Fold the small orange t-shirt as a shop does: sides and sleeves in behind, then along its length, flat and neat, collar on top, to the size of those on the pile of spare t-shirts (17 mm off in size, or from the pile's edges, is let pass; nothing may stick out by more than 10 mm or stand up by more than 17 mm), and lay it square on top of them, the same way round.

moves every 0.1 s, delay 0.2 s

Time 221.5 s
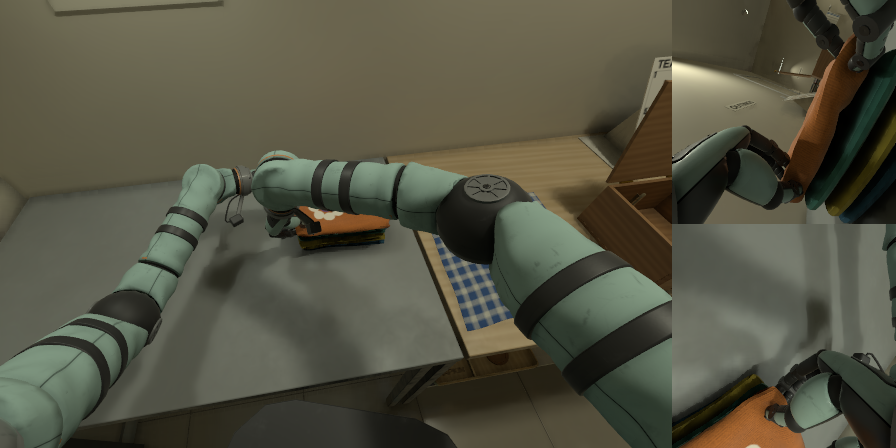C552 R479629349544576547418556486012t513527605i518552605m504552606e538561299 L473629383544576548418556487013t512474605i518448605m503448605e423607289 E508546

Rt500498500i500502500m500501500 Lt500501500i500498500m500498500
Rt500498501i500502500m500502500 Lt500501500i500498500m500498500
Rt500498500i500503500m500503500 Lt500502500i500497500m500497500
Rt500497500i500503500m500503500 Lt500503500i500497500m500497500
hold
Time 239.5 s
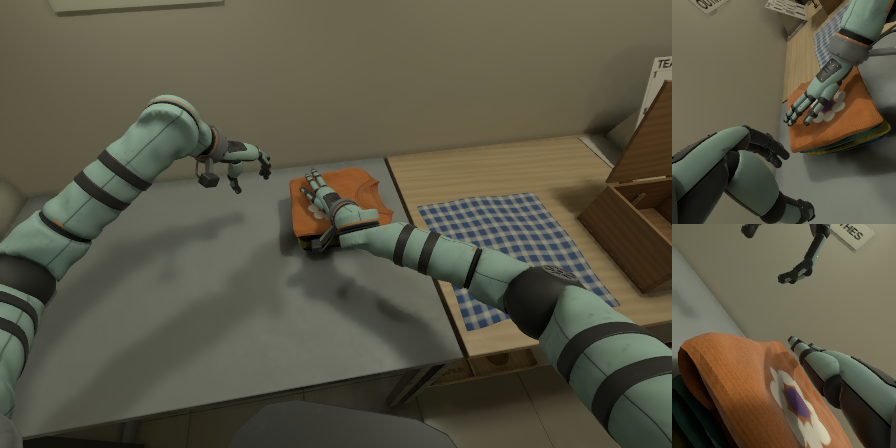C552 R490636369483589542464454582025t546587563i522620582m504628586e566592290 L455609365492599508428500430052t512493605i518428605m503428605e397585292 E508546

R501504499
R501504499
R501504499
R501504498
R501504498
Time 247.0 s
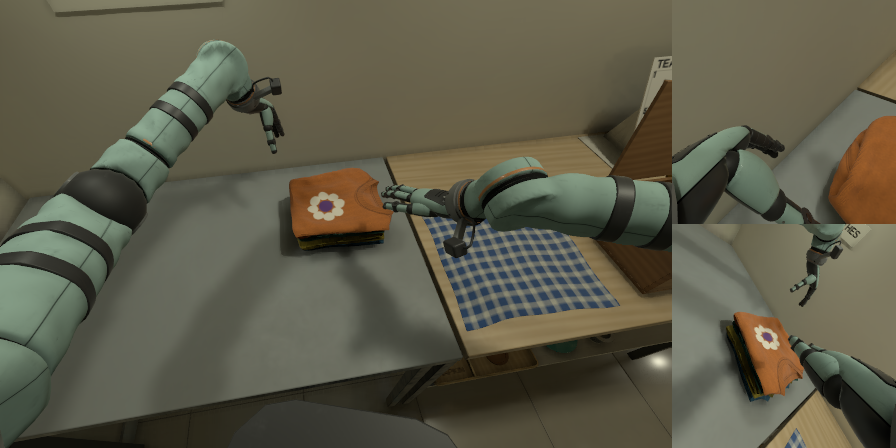C552 R535609334496600506444493582024t547587562i522620581m504628586e615554278 L465604394525594477502476403080t513510603i518412605m504411605e426571314 E508546

B501496500
B504485500
L501498499 B509471500
B513459500
B515451499
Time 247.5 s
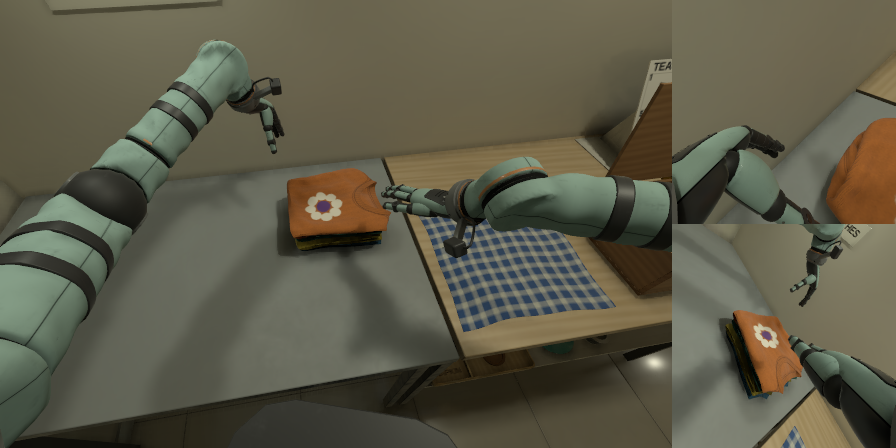C551 R536608334497600506444493582024t547587562i522620581m504628586e619554279 L466604394526594477502476403080t513510603i518412605m504411605e429571314 E508546

B515449499
B514453500
L495498497 B511463500
B507477500
hold
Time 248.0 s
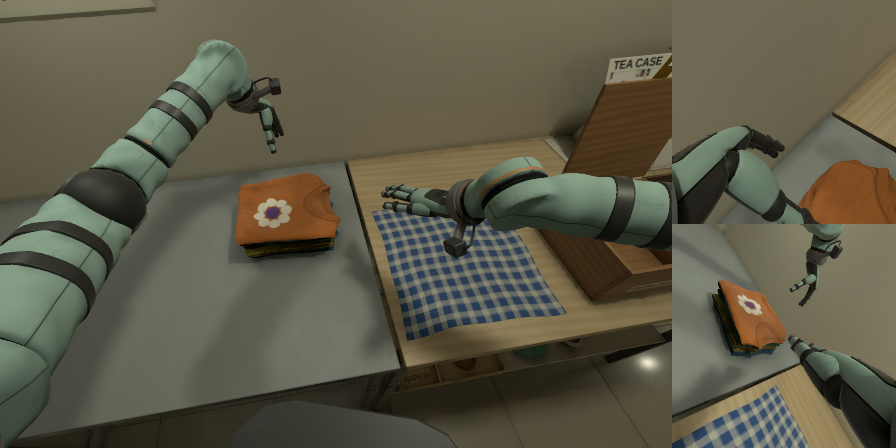C552 R534609333495600506444492582024t547587562i522620581m504628586e612554278 L464604394524594477502476403080t513510603i518412605m504411605e422571313 E508546

hold
hold
hold
hold
hold
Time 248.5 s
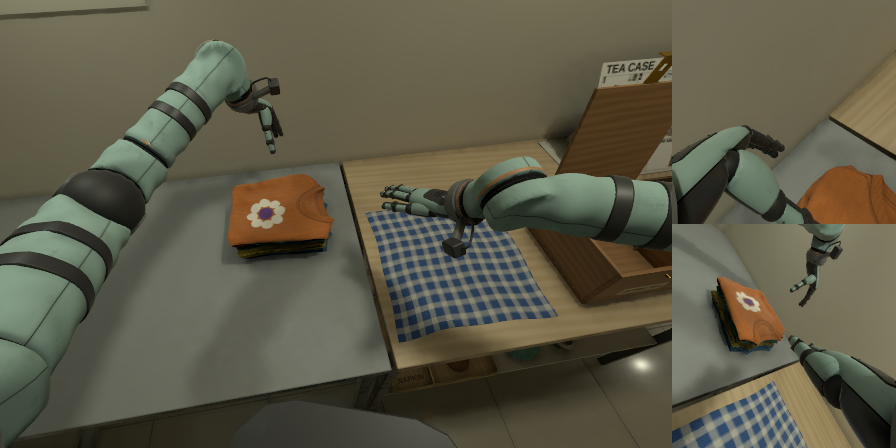C552 R535608334496600506444493582024t547587562i522620581m504628586e617554279 L465604394525594477502476403080t513510603i518412605m504411605e427571314 E508546

hold
hold
hold
hold
Ri500500501
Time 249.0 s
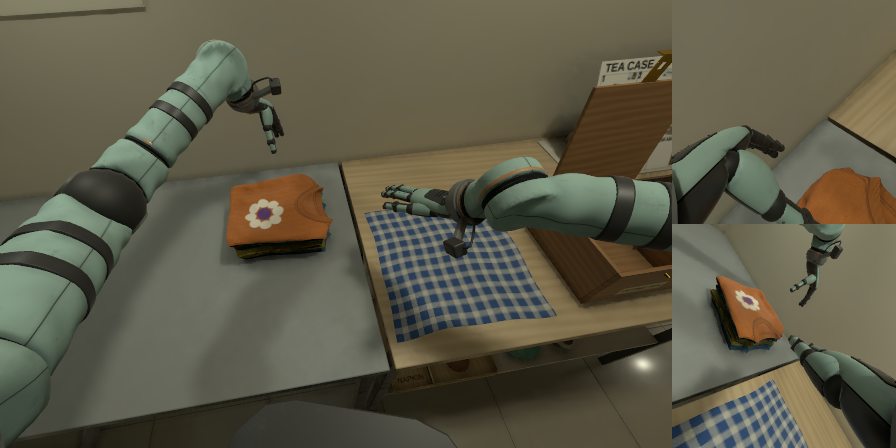C552 R535609334496600506444493582024t547587562i522620581m504628586e615554278 L465604394525594477502476403080t513510603i518412605m504411605e426571314 E508546

Rt512490506i499495506m500497503
Rt519467521i498488513m500487511
Rt508442535i496475519m500475516
Rt476424538i497475517m500472515
Rt451428524i498481511m500474509
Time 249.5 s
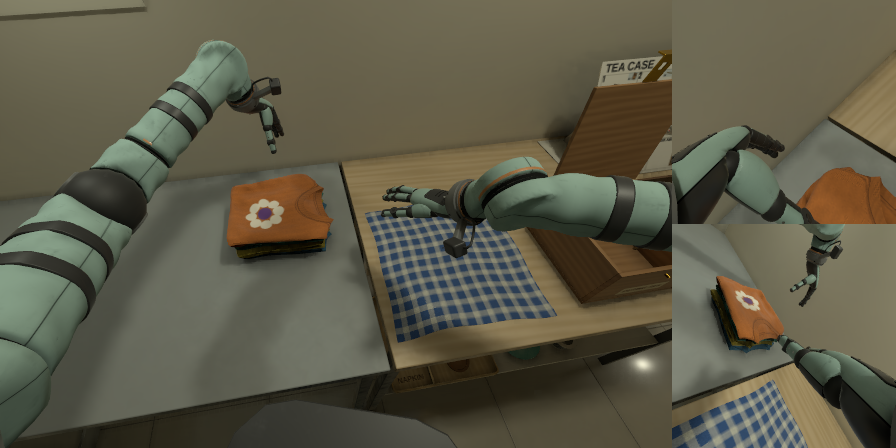C552 R535609334496600506444493582038t564562579i520609593m504617596e615554278 L465604394525594477502476403080t513510603i518412605m504411605e426571314 E508546

Rt456453509i499489505m500483504
Rt473475499
hold
Rt495496498
Rt497498499
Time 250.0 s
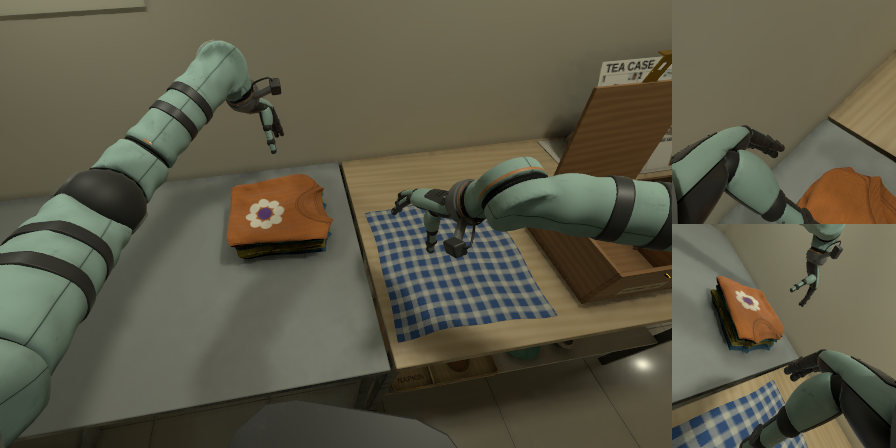C552 R535609334496600506444493582081t516491604i518589604m504590605e615554278 L465604394525594477502476403080t513510603i518412605m504411605e426571314 E508546

hold
hold
hold
hold
hold
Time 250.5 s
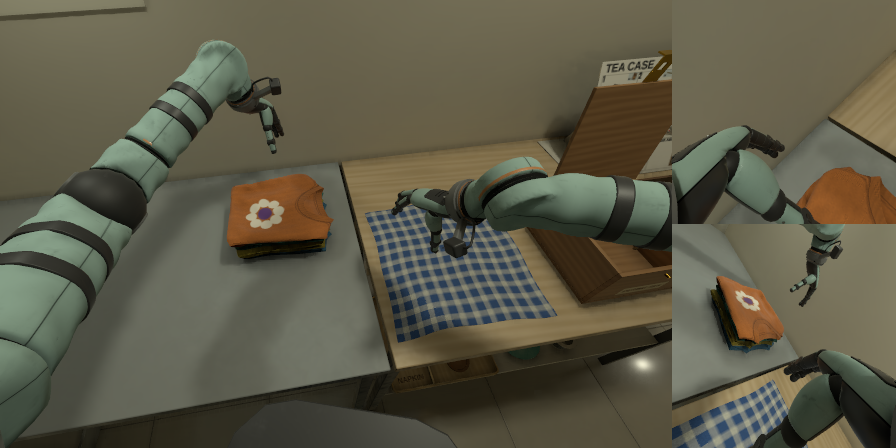C552 R535609334496600506444493582081t513489603i518589604m504590605e615554278 L465604394525594477502476403080t513510603i518412605m504411605e426571314 E508546

hold
hold
hold
hold
hold
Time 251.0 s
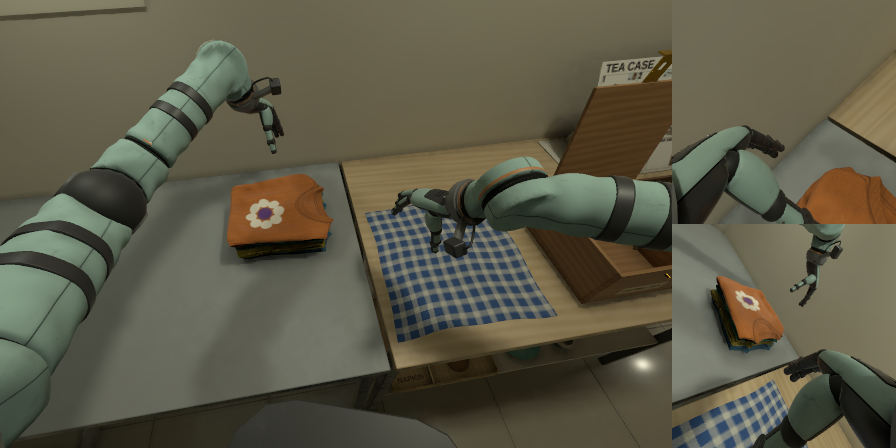C552 R535609334496600506444493582081t513489603i518589604m504590605e615554278 L465604394525594477502476403080t513510603i518412605m504411605e426571314 E508546

hold
hold
hold
hold
hold
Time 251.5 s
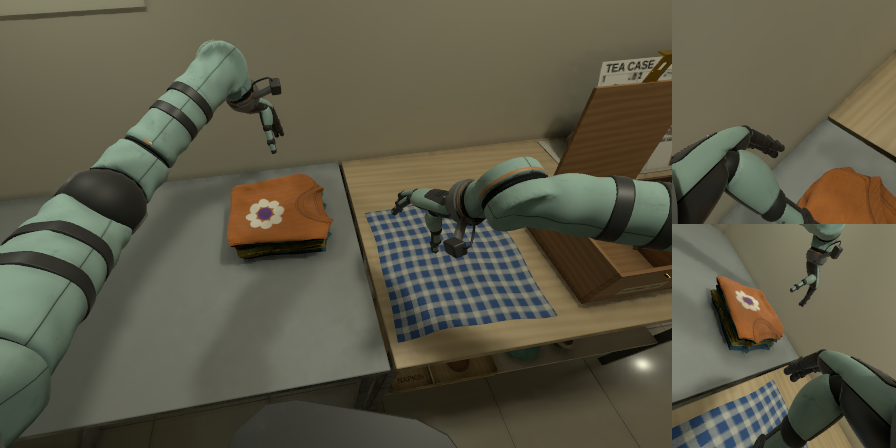C552 R535609334496600506444493582081t513489603i518589604m504590605e615554278 L465604394525594477502476403080t513510603i518412605m504411605e426571314 E508546

hold
hold
hold
hold
hold
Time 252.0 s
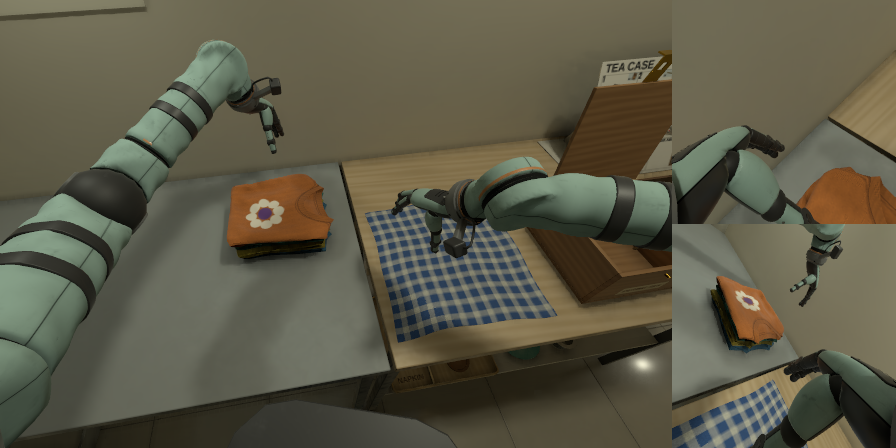C552 R535609334496600506444493582081t513489603i518589604m504590605e615554278 L465604394525594477502476403080t513510603i518412605m504411605e426571314 E508546

hold
hold
hold
hold
hold
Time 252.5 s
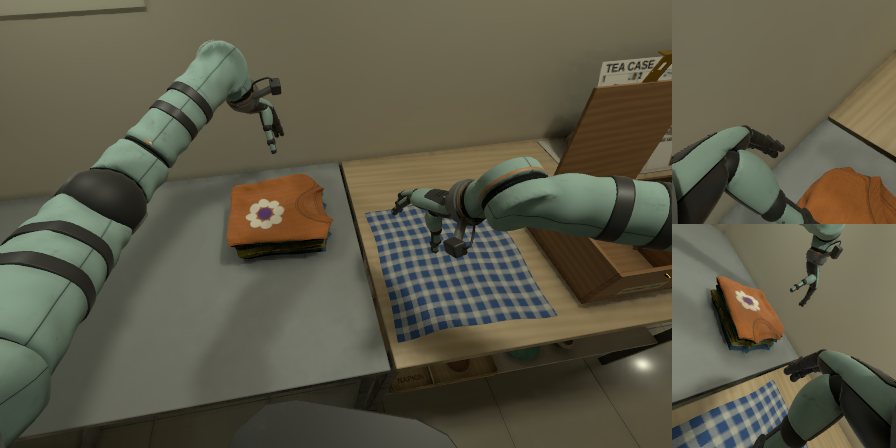C552 R535609334496600506444493582081t513489603i518589604m504590605e615554278 L465604394525594477502476403080t513510603i518412605m504411605e426571314 E508546

hold
hold
hold
hold
hold
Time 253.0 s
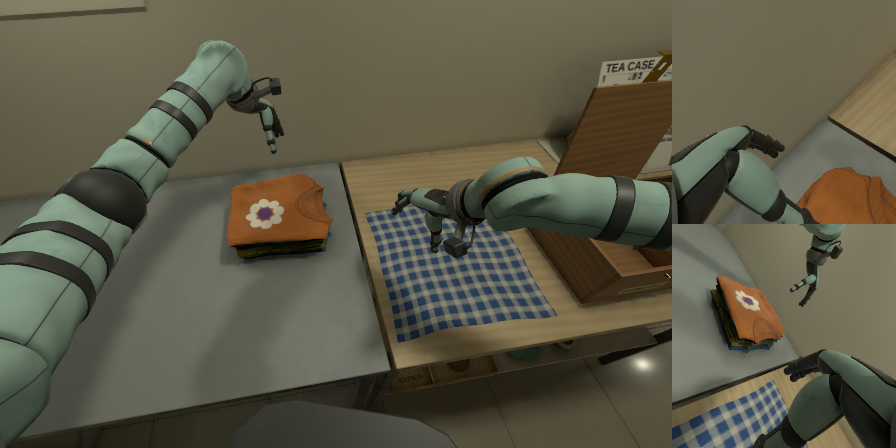C552 R535609334496600506444493582081t513489603i518589604m504590605e615554278 L465604394525594477502476403080t513510603i518412605m504411605e426571314 E508546

R497499500500498500500t500502501i500499501m500498500 L500498497501502500500i500499500m500501500
R493499501500496499500t500504501i500497501m500496500 L499498494502505501500t500498501i500501500m500503500
R488499502501493498500 L498499492503508502500
R484499504501490498500t500506501i500495501 L497501490503511502500t500495501i500503501
R481499506501488497500t500503501i500498501 L496502487504514502500t500496501i500504501m500502500
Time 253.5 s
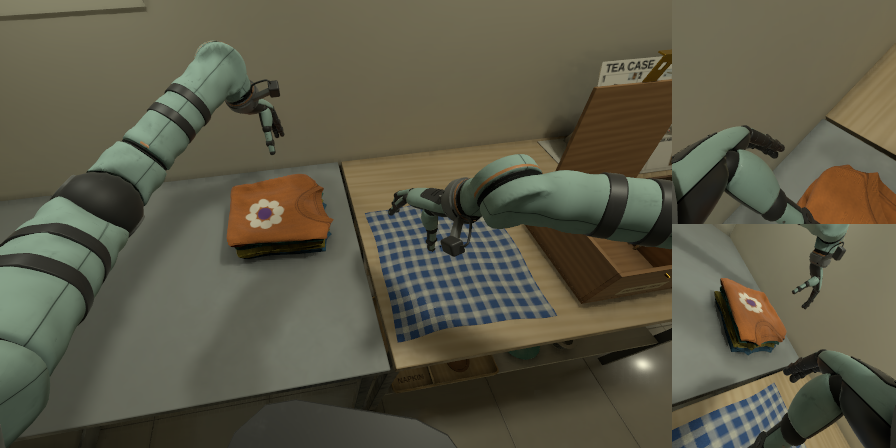C552 R532609335497600506439493579081t513493604i518586605m504586605e613554281 L465604392521595478495479402080t513509604i517413605m504413605e423572313 E508546

R479500507501486497500t500511502i500493502m500496501 L496503485505517502500t500487503i500511502m500505500
R477501507500485497500t500503500i500498500m500497500 L497505484506517502500t500497500i500504500
R476502507501486497500t500503499i500494499m500492500 L497507483505517502500t500498501m500502500
R476502507501486497500t500500499i500494499m500496500 L496508483505517503500t500488501i500506501m500505501
R477502507501486497500t500504499i500492499m500494500 L497508482505517503500t500501499i500502499m500505500
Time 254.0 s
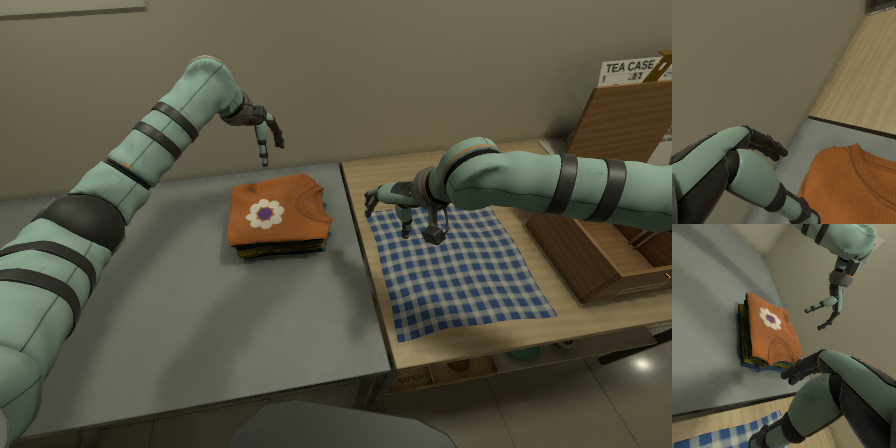C552 R520610339501600506420497560068t513500605i518580606m504582605e603554289 L463608385511598483467487407069t513501606i517420606m504418605e415578307 E508546

R476503508502485497500t500505500i500496500m500495500 L498510482505517502500t500501499
R476504508502485498500t500507500i500496500m500493500 L497511482505517502500t500503498m500504500
R476505508503486499500t500506500i500495500m500490500 L497511481505517502500i500502500m500504500
R476505508504486499500t500507500i500493500m500493500 L497513481505517502500t500498499i500504500m500505500
R476507508504486499500i500495500m500495500 L497516481505516501500t500496500
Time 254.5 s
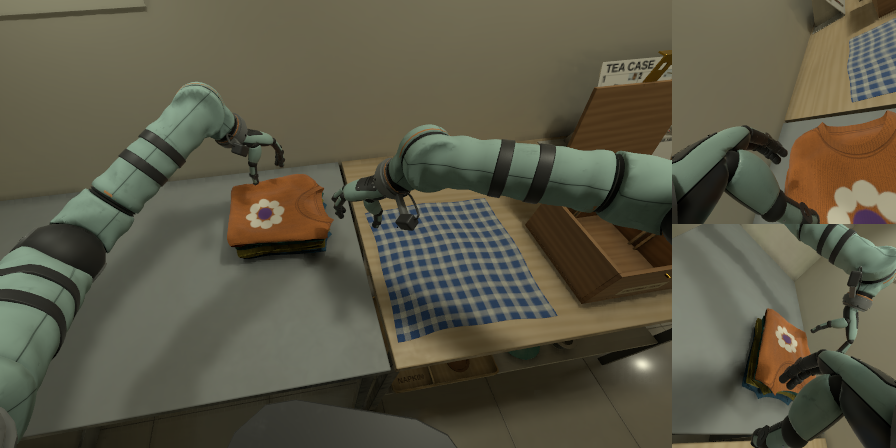C552 R507613344504599510407500535053t513506604i518571605m504572605e590557296 L461614376502600492439494421062t513499605i517423605m504424606e408585300 E508546

R478507507504487499500t500506500i500495500m500495500 L497518482504515500500t500495500i500503500
R481506506503489500500i500495500m499495500 L498517484503513500500t501482499i500511500m500506499
R485505505503492500500t500504500i500495500m499495500 L499515486502510500500t500498500i500502500m500501500
R490503503502494500500t500504500i500495500m500495500 L499511490501507500500i500499500
R494501502501496500500t500504500 L500507493501505500500
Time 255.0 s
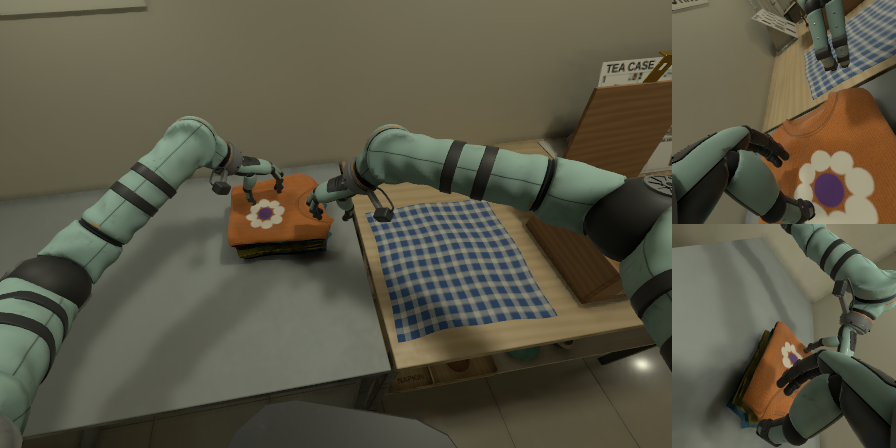C552 R496617349502599516401500514037t513514604i518563605m503564605e578563300 L459624367500600499420499439043t513487604i517433605m504430605e404592293 E508546

R498500500501498500500t500504500
R500499499t500508499i500494499m500497499 Lt500501500
Rt501516496i500489497m500494498
Rt500501500i500499500m500499500
Rt500496501i500504501m500502501
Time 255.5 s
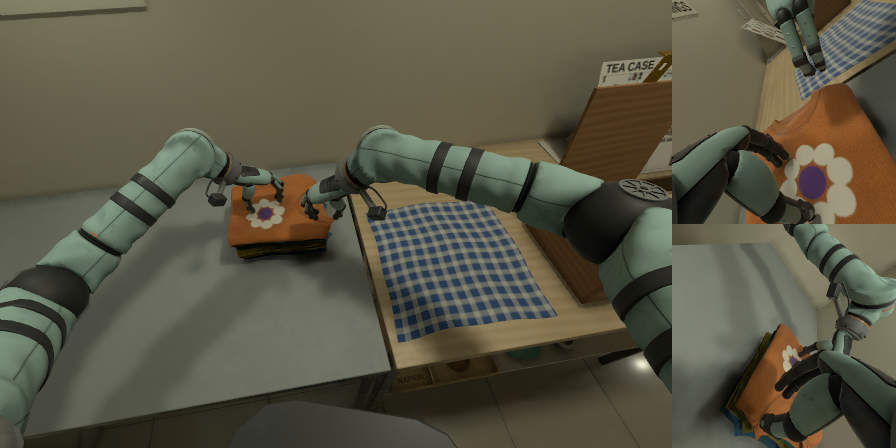C552 R494618350502599517400500510021t513523604i518555604m504558605e575564300 L459626366500600500418500443052t513493605i517428605m504428605e403593292 E508546

hold
L501498499
R502498498 L502498499
Ri500501500
hold
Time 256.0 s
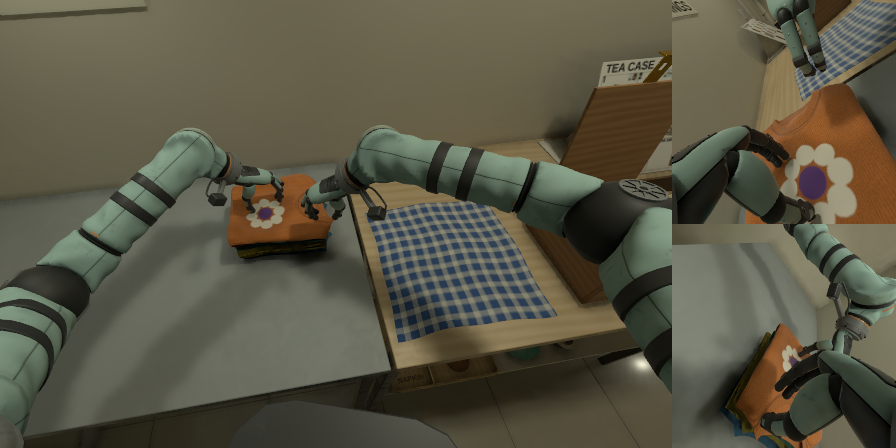C552 R494618349502599517400500510027t513519604i518559605m504560605e575564300 L459626366500600500418500443052t513493605i517428605m504428605e403593292 E508546

hold
L500500499
L500504499
L501507499
L501507499
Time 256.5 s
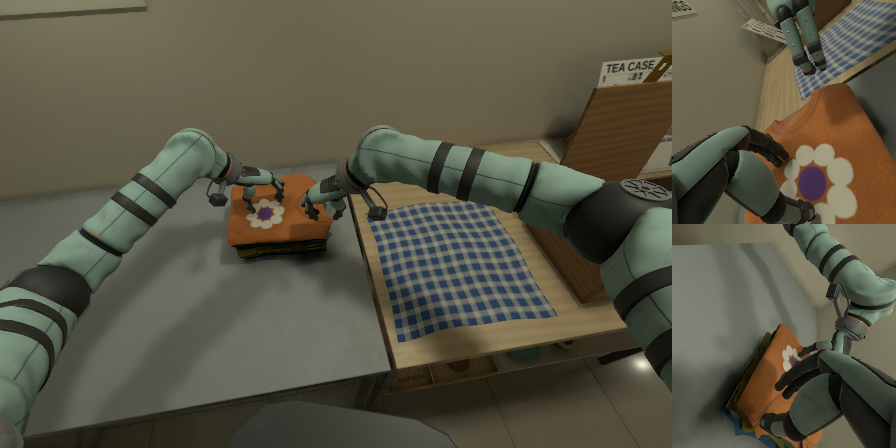C552 R494618349502599517400500510028t513519605i518560605m504560605e575564300 L459628366500600500418500443052t513493605i517428605m504428605e404593292 E508546

L501506499
L501506498
L501505498
L500503499500501500500
L500502499m500499500
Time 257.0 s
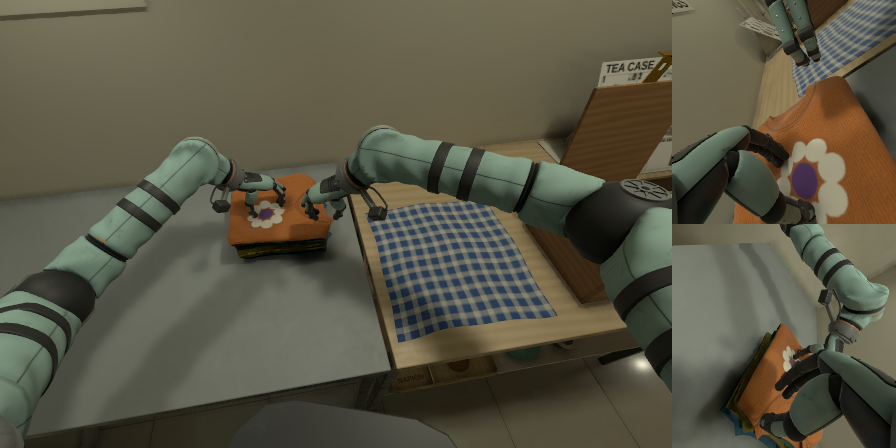C551 R494618350502598517400500510028t513519605i518560605m504560605e575564300 L459631366500600500418500443052t513493605i517428605m504429605e404595291 E508546

hold
L501501499
Li501499500
Lm500498501
hold
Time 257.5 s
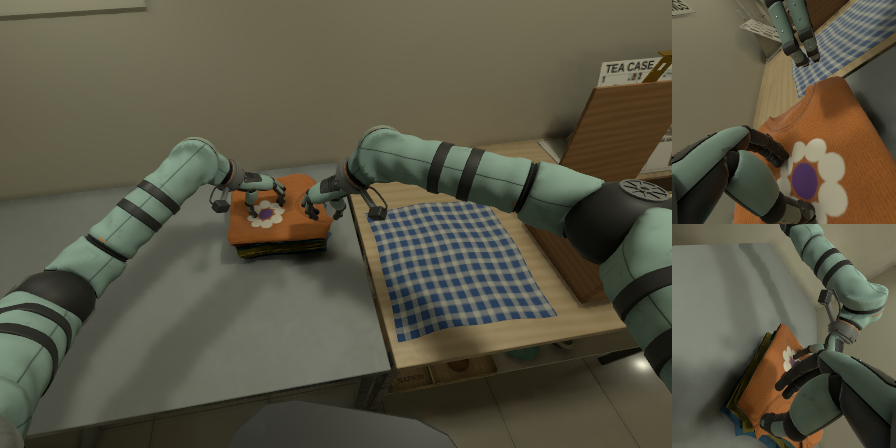C551 R494618350502599517400500510028t513519605i518560605m504560605e575564300 L459631367500600500417501444052t513494605i518428605m504429605e404595291 E508546

hold
hold
L499501498
L498501498
L496501498
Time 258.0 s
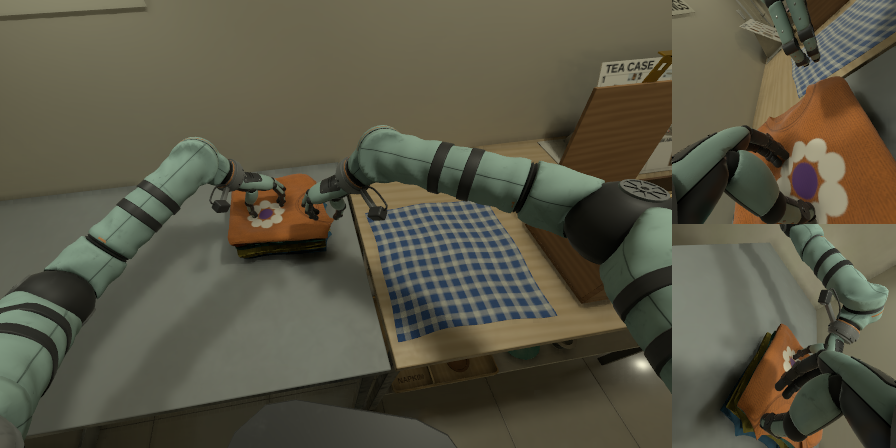C551 R494618350502599517400500510028t513519605i518560605m504560605e575564300 L459631366500600501417501444053t513493605i518428605m504428605e404595291 E508546

L493501498m499499501
L490501497i500501500
L487501497
L486501497499499501500t500499500m499500500
L487501497t500493499i499505500m500503499
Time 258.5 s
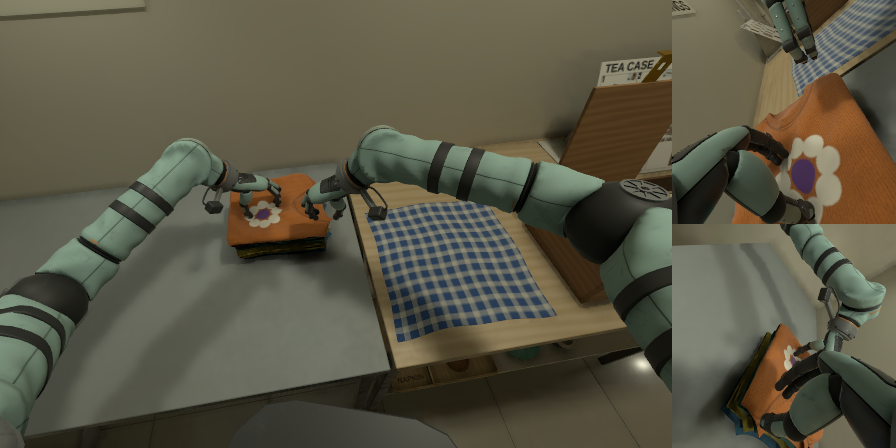C551 R494618350502599517400500510028t513519605i518560605m504560605e575564300 L455631366501600501417501444055t513493605i518426605m504424606e402595290 E508546

L488501496t500486499i499509500m500506499
L490501497t501484498i499512500m500509499
L492501498t500491499i500509500
L494501498m500507500
L496501498t500501500i500505499m500505500
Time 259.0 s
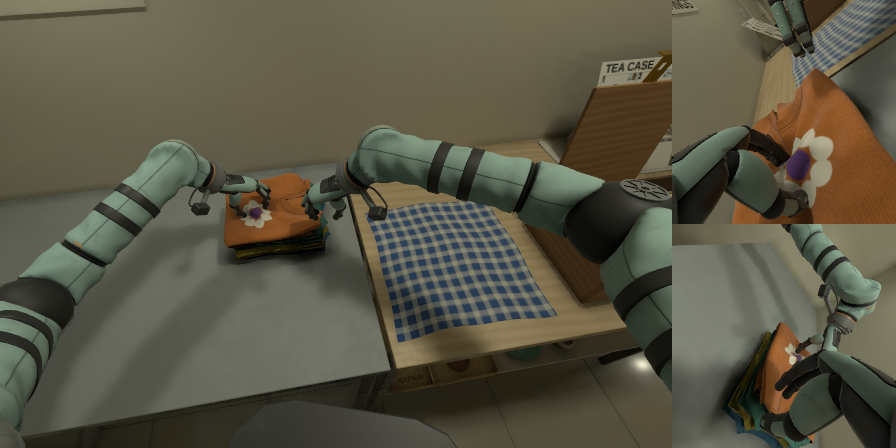C552 R494618350502599517400500510028t513519605i518560605m504560605e575564300 L450631365501600500418501443034t514478603i517434605m504429605e399594288 E508546

Lt500502501i500504500
Lt500503501i500503500m500503500
hold
Lt500502501
Li500502500
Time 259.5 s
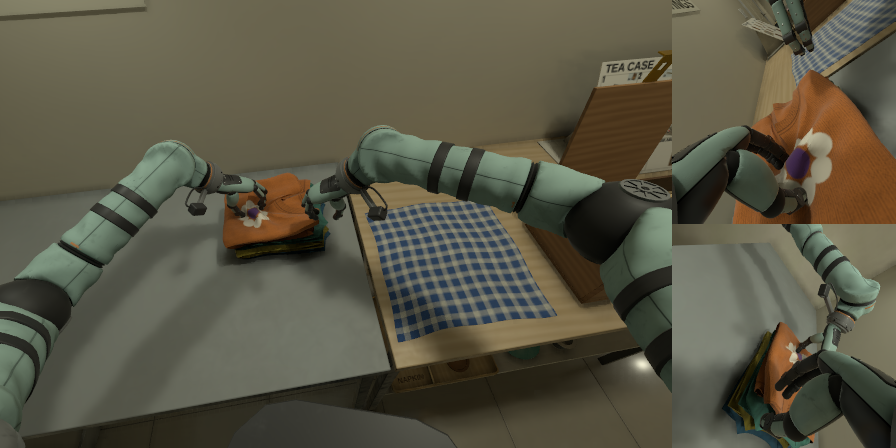C552 R494618350502599517400500510028t513519605i518560605m504560605e575564300 L449631365501600500418500443034t513480604i518435605m504432605e398594287 E508546

L499498498t500503501i500501500
L499494498t500503500
L499488499t500509500i500496500m500498501
L500482501500501501500t500505500i500498500m500498501
R501498499 L503479503t500505500i500497500
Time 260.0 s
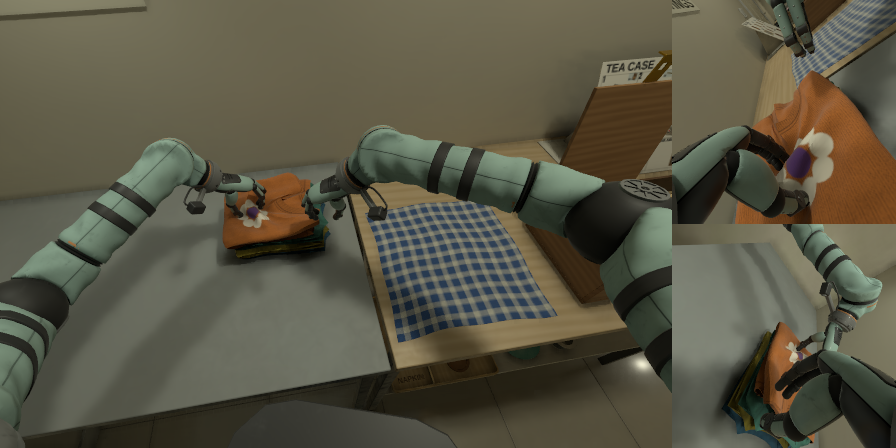C552 R494618349502599517400500510028t513519605i518560605m504560605e575564300 L448628364500600500418500443037t513484605i518435605m504433605e398592287 E508546

L506478506t500499500i500501500m500501500
L510478511t500499500i500502500m500503500
L513481515i500501500m500501500
L515485516t500498500i500501500m500501500
L514489515t500491499i500506499m500503499
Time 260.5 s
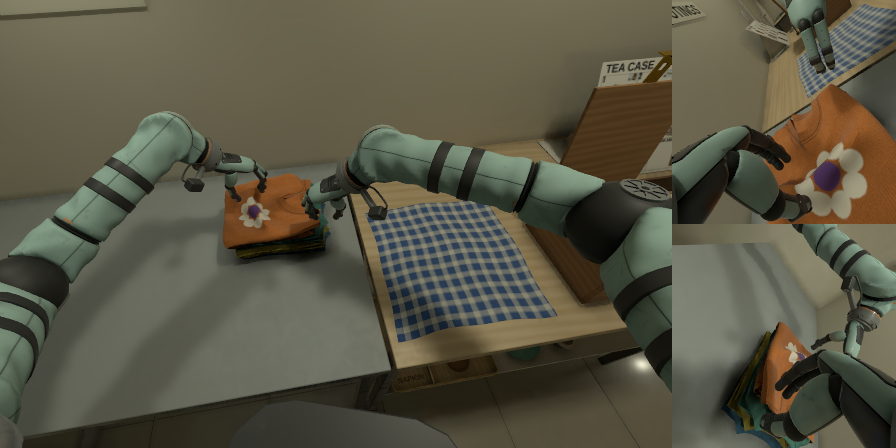C552 R494618350502599517400500510028t513519605i518560605m504560605e575564300 L452618370499600500417499444040t513487605i518434606m504434606e401587294 E508546

L511492512t500498500i500503500m500503500
L509495508t500492499i500506499m500504499
L506496504t500502500i500499500m500501500
hold
hold
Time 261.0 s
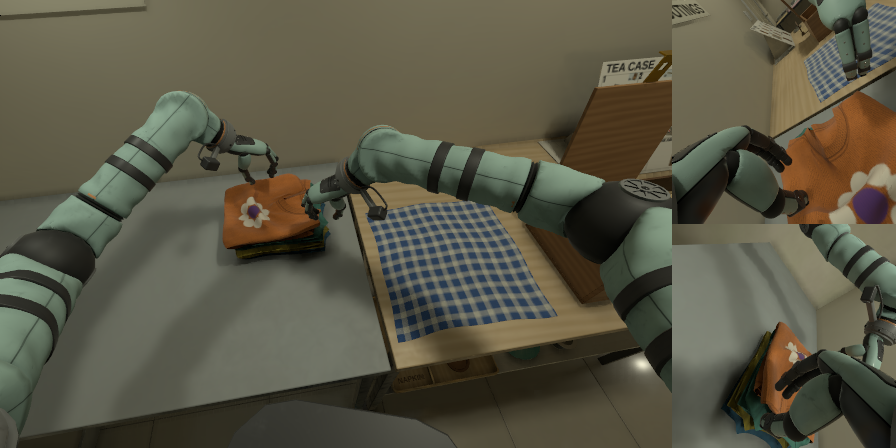C552 R494618349502599517400500510028t513519605i518560605m504560605e575564300 L457615376499600499417499444030t513481604i518439605m504437605e407584300 E508546

hold
hold
R500499500 L504499501t500501500
R498499501500499501500t500499500i500501500m500501500 L507499502
R496500503501498502500 L511499504
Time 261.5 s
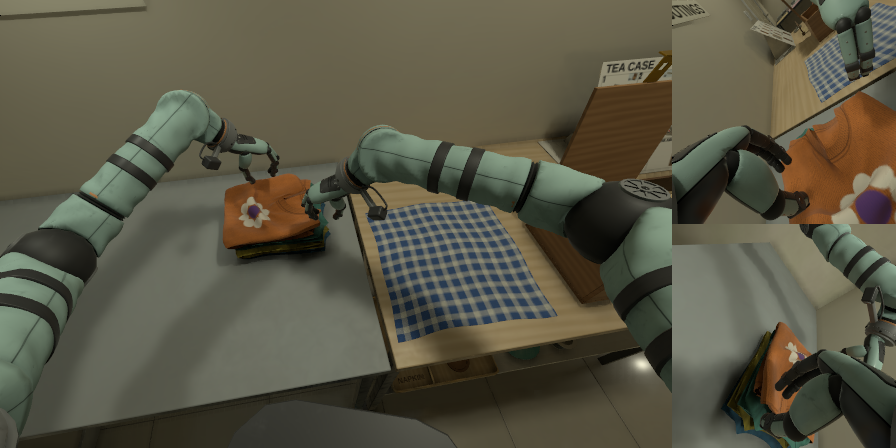C552 R494618350502599517400500510028t513519605i518560605m504560605e575564300 L458615377499600500417499444034t513484604i518437605m504437605e408584301 E508546

R494501505501498503500t500498500i500502500m500502500 L515499506500501499500
R493502506500498503500t500498500 L517501507501502499500
R493503507500497504500t500498500i500502500m500502500 L518503507
R493505506501497504500t500498500i500502500m500502500 L517504507501501499500
R494505504501497504500t500498500i500502500 L516504506501501499500
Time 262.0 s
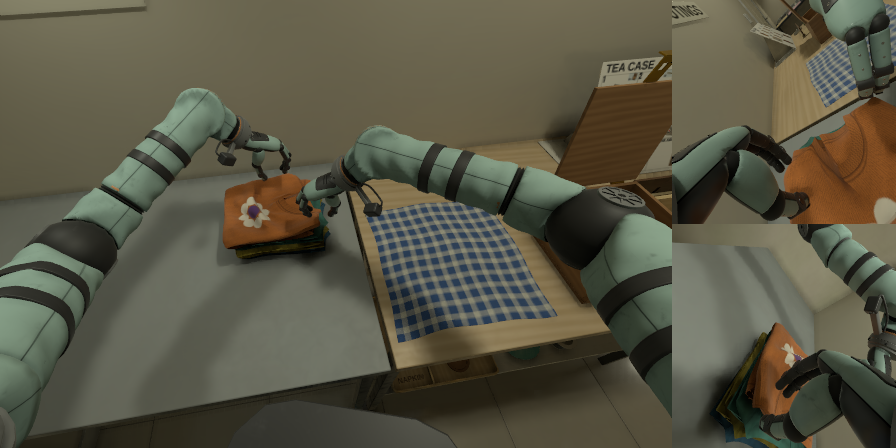C552 R490619353496598517400495505032t513517604i518562605m504562606e570568300 L466617381500600500416500445035t513484604i518437605m504437605e415584304 E508546

R496505503501498503500t500498500m500502500 L513506504501502499500
R498506502501498503500 L511507503
R499508501 L508507503501501499500
R499508500 L507509502
R499508500501500501500 L505512501501500500500
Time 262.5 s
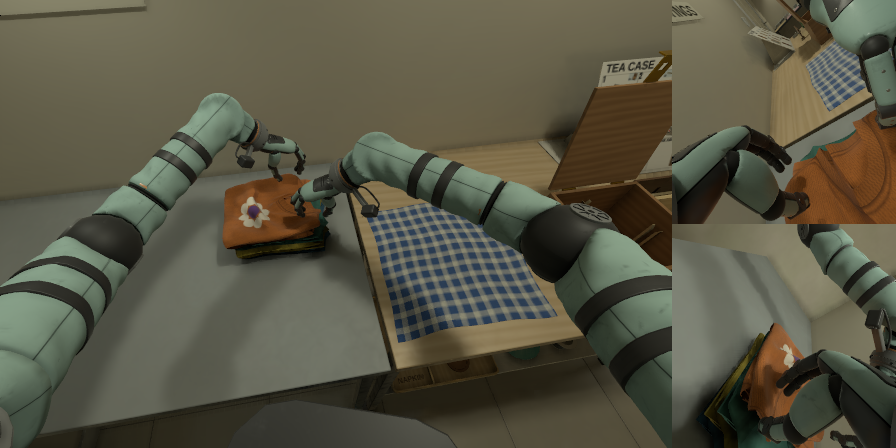C552 R487624356489598517401489501036t512515604i518564605m504564606e565573299 L472621384503600501415503448035t513484604i518437605m504437605e421585307 E508546

R500509500 L504513501
R500508499 L503513500501500499500
R500506499 L502510499
R501504499500500501500 L501507499
R501502498 L501504499
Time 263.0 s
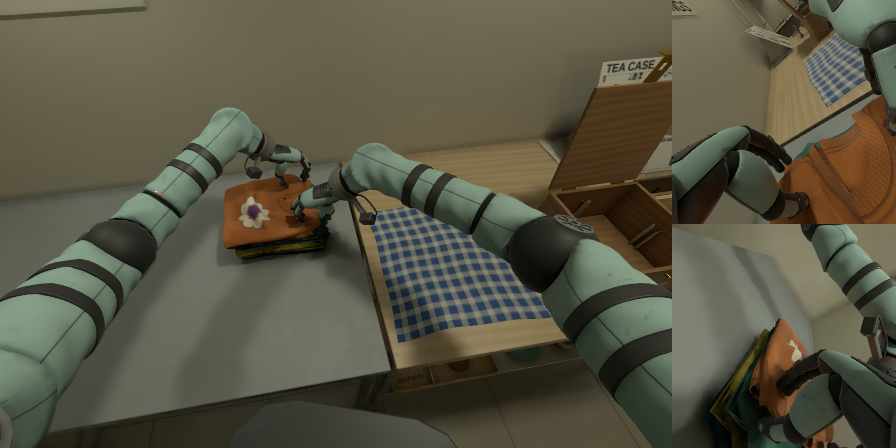C552 R486629356489598518401488501037t512515604i518564605m504564606e563577298 L474628385504600502415504448035t513484604i518437605m504437605e424587306 E508546

L501501498
hold
hold
hold
hold
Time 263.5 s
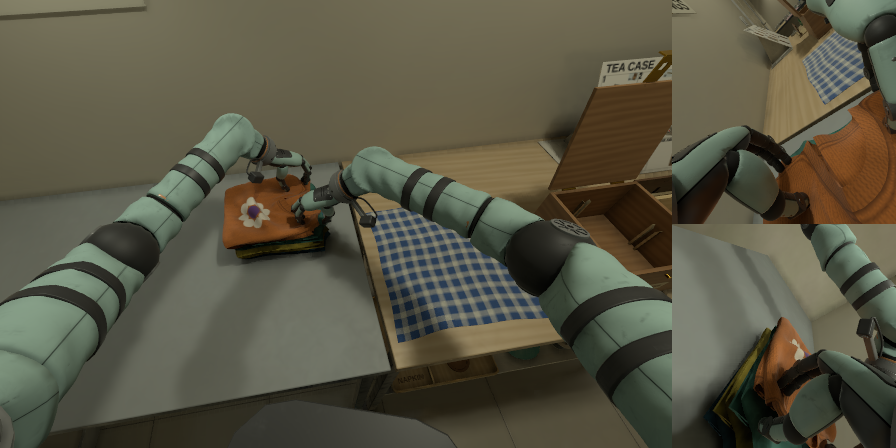C552 R486630356488598518401487501037t512515604i518564605m504564606e563578297 L474630385504600502415504448035t513484604i518437605m504437605e425588306 E508546

R501500499t500502500i500498500m500499500 Lt500499500
Rt501509499i500494499m500496499 Lt500492499i500505500m500503500
R500500498t500504500i500496500m500495500 L500499499t500498500i500502500m500502500
Rt501513497i500491498m500495498 Lt500495500i500503500
Rt500499500i500499500m500499500 Lt501482495i500512497m500507498
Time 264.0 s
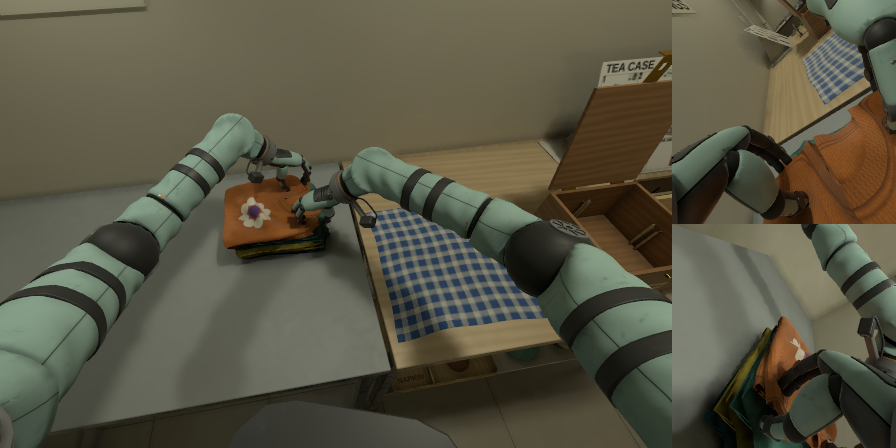C552 R486631356488598518401487501028t513520604i518560605m504562605e563578297 L474630385504600502415504448029t513480604i518440605m504439605e425588306 E508546

Rt500507498i500494499m500497499 Lt503469488i499520494m500511497
Rt499494501i500502501m500500501 Lt503470487i499520493m500512496
Rt500498501i500499501m500499501 Lt502485493i500511496m500508498
Rt500502500i500497499m500499500 Lt501494499i500507498m500503500
Rt502517495i500488496m500494498 L501498498t501500502i500504500m500500502
